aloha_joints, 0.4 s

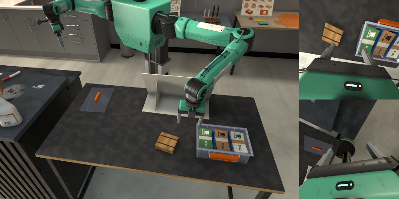R joints 92 83 -81 125 -84 99 -115, 423 -416 324, 0 -1 -100, -39 -92 1, 110. L joints 70 96 -84 104 92 -77 38, 403 609 181, -2 -5 -100, -51 86 -3, 86. Torso joints 789. Base. Camera 1036 918 893, -58 -51 -64, -64 76 -2
[1.221, 1.684, -1.465, 1.818, 1.606, -1.342, 0.663, 0.79, 1.598, 1.453, -1.408, 2.179, -1.468, 1.731, -2.007, 1.00, 0.789, 0.000, 0.000, 0.000]

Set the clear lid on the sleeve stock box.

[1.252, 1.430, -1.392, 1.662, 1.534, -1.444, 0.766, 0.79, 1.599, 1.455, -1.408, 2.181, -1.467, 1.731, -2.006, 1.00, 0.789, 0.000, 0.000, 0.000]
